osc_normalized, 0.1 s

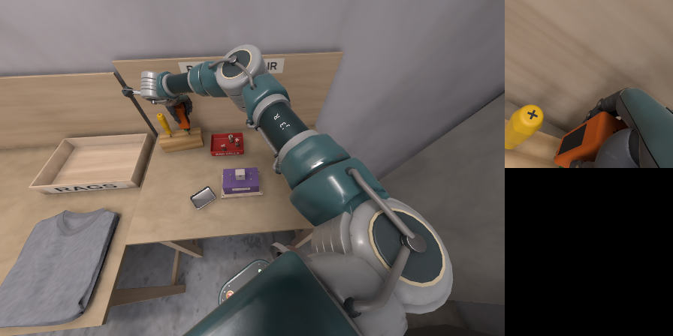R 768 -121 177, 3 -1 -100, 83 -56 3, 38, tips 15 19 125, 21 71 126, 4 73 126, -14 65 121, -28 68 109. Base. Head -35 56. Camera 115 -43 651, 46 -32 -83, -57 -82 0

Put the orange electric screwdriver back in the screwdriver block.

[-0.002, -0.003, 0.007, 0.000, 0.000, 0.000, 0.17, -0.002, -0.008, -0.004, 0.000, 0.008, 0.001, 0.000, 0.009, 0.002, -0.001, 0.007, -0.001, 0.000, 0.006, 0.000, 0.000, 0.000, 0.000, 0.000, 0.000]
